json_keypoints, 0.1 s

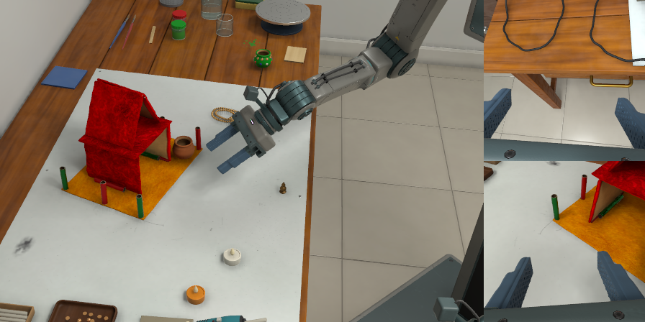R 534 -412 886, 77 -29 -57, -31 -95 6, 68. L 705 249 952, 60 -33 -73, -67 -71 -23, 110. Camera 1249 515 1812, -50 -60 -62, -78 62 4
{"right": {"points": [441.8, -377.8, 954.5, 548.0, -370.6, 883.7, 520.5, -454.2, 888.8]}, "left": {"points": [633.7, 288.4, 1040.3, 661.8, 203.1, 937.6, 748.6, 295.2, 967.1]}}

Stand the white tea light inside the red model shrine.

{"right": {"points": [459.2, -304.1, 938.8, 573.8, -306.2, 882.1, 538.1, -386.8, 881.5]}, "left": {"points": [633.6, 289.3, 1040.0, 661.8, 203.9, 937.4, 748.6, 296.1, 966.9]}}
